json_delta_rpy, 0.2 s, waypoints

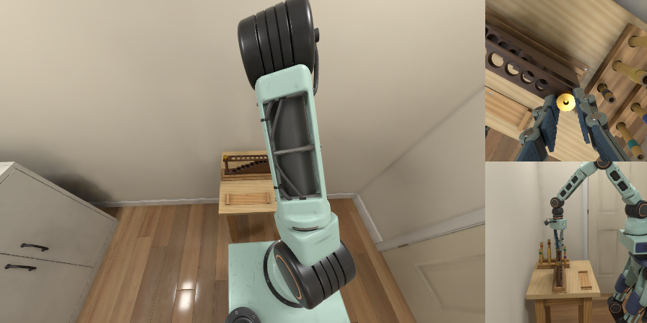R 500 -49 176, 0 -1 -100, 70 -71 1, 22. Base. Camera -4 130 761, 62 -4 -78, -6 -100 0

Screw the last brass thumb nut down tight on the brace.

{"arm": {"position": {"x": 0.8, "y": -0.4, "z": 0.6}, "rotation": {"roll": 0.1, "pitch": -0.5, "yaw": -29.0}, "grip": 0.09}, "base": {"forward": 0.4, "left": -0.4, "turn_left": 0.1}}
